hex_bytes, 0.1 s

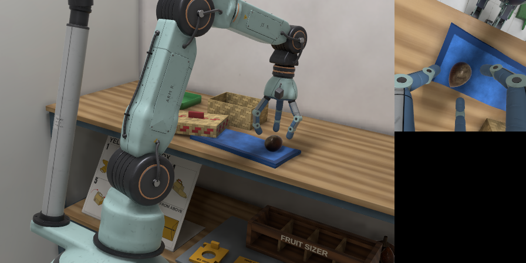R 234 468 1313, -7 99 -12, -73 3 68, 77, tips 0 -46 147, 40 23 146, -40 23 146. Base. Camera 536, 1 34 94, 100 -4 0

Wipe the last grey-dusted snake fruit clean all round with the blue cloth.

7F47D77E869183C7E7751800800800800800800800800800800800800
